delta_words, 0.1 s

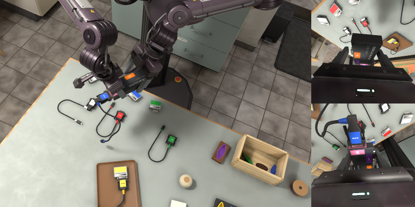R -52 844 536, 27 95 17, -54 0 84, 66. L 1 845 570, -44 85 -28, 54 0 -84, 82. Camera 1895, 8 87 49, 100 -10 0

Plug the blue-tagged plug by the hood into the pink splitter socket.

R up 1 tipaway 0 close 10 L right 0 tipaway 0 open 3
